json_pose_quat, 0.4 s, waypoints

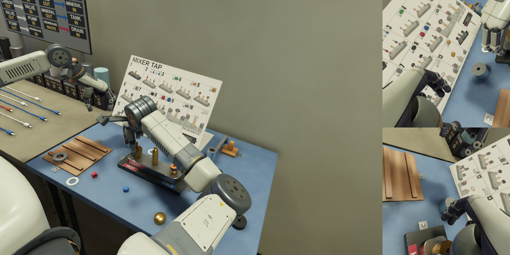R 537 105 77, 0 0 -100, 66 75 0, 56, tips 14 7 124, 24 78 125, 6 79 125, -9 39 65, -21 39 59. L 594 299 142, 0 0 -100, -76 64 0, 51, tips 15 -14 124, 24 -80 126, 6 -80 125, -10 -40 66, -22 -39 59. Base. Camera 38 -308 576, 79 31 -53, 43 -89 12
{"right": {"position": [0.537, 0.105, 0.077], "rotation": [0.001, -0.354, -0.935, 0.002], "gripper": 0.056, "thumb": [0.014, 0.007, 0.124], "index": [0.024, 0.078, 0.125], "middle": [0.006, 0.079, 0.125], "ring": [-0.009, 0.039, 0.065], "little": [-0.021, 0.039, 0.059]}, "left": {"position": [0.594, 0.299, 0.142], "rotation": [0.000, -0.421, 0.907, 0.001], "gripper": 0.051, "thumb": [0.015, -0.014, 0.124], "index": [0.024, -0.080, 0.126], "middle": [0.006, -0.080, 0.125], "ring": [-0.010, -0.040, 0.066], "little": [-0.022, -0.039, 0.059]}, "base": [0.000, 0.000, 0.000]}

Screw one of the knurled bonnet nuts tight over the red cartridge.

{"right": {"position": [0.565, 0.116, 0.077], "rotation": [0.001, -0.202, -0.979, 0.000], "gripper": 0.048, "thumb": [0.016, 0.022, 0.124], "ring": [-0.009, 0.040, 0.065]}, "left": {"position": [0.595, 0.299, 0.142], "rotation": [-0.003, -0.421, 0.907, 0.000], "gripper": 0.052, "thumb": [0.015, -0.013, 0.124], "ring": [-0.010, -0.040, 0.067], "little": [-0.021, -0.039, 0.060]}, "base": [0.000, 0.000, -0.001]}
